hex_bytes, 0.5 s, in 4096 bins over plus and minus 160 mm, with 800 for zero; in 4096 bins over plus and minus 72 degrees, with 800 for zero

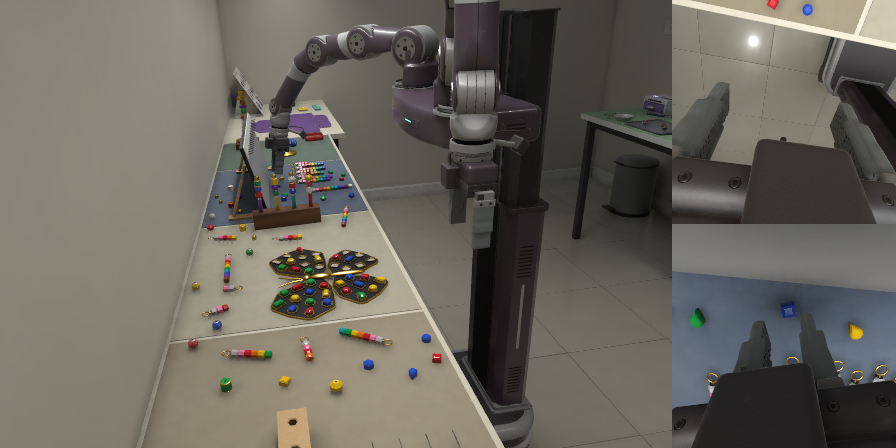R -245 532 1761, -15 99 -8, -40 1 92, 29. L 202 358 784, 0 100 0, -14 0 99, 94. Base. Camera 599, -2 40 92, 100 6 0

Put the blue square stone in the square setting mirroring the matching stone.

7D28388858028027F5B037FF7FC802800800800000800800800
